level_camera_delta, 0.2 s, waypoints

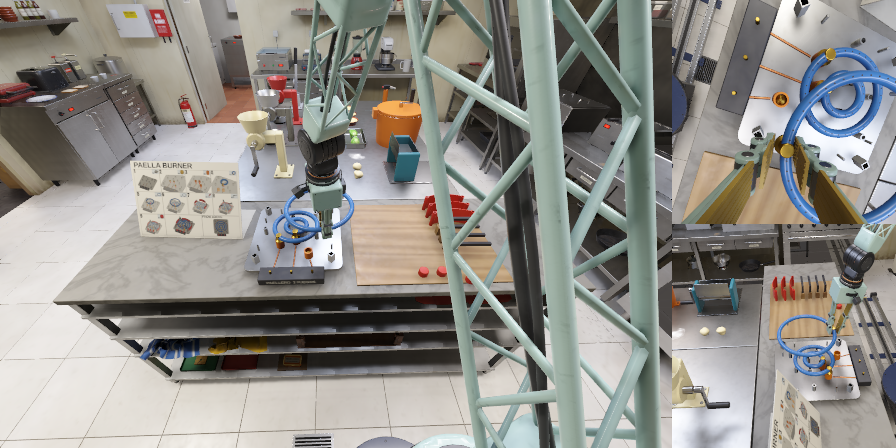R -35 577 622, 0 98 19, -23 -18 96, 30. Camera 726, 0 67 75, 100 0 0

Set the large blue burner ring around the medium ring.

R459493489501481501472
